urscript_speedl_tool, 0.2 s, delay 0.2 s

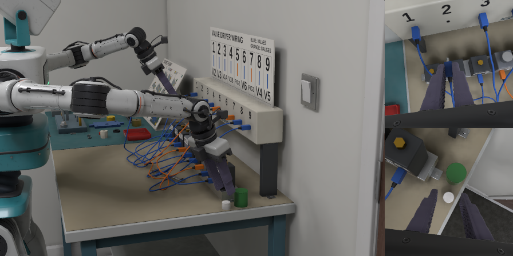R 82 562 1538, 31 93 22, 59 0 -81, 42. L -76 404 2122, 51 85 12, 23 0 -97, 13. Base. Camera 626, 0 24 97, 100 2 0

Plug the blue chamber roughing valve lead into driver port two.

speedl(in_tool([0.000, 0.000, 0.000, 0.00, 0.00, 0.00]), a=5) # right
rq_move(172) # right
speedl(in_tool([0.080, 0.015, 0.073, 0.00, 0.00, 0.00]), a=5) # left
rq_move(255) # left
set_base([0.000, 0.000, 0.00])
